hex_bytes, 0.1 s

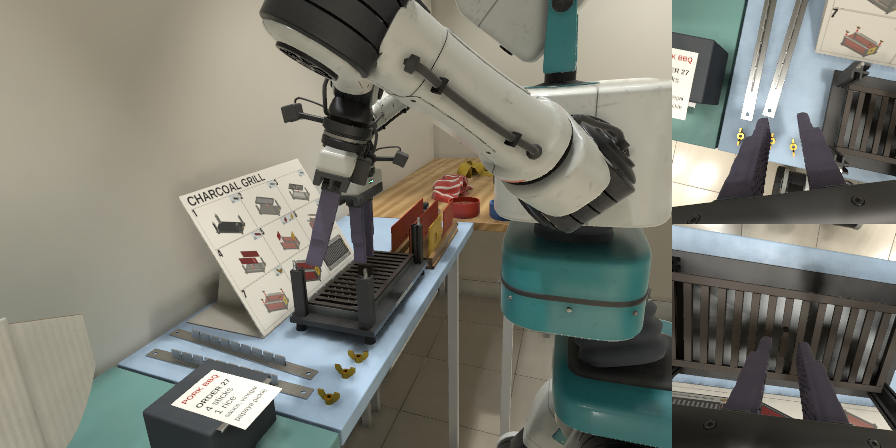R 32 327 870, 0 100 0, -45 0 -90, 28. L -48 236 647, -31 95 3, 12 0 99, 30. Base. Camera 1279, -2 29 96, 100 8 0

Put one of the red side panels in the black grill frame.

8187B87307FD7FC78EC88800800800800800800C42800800800
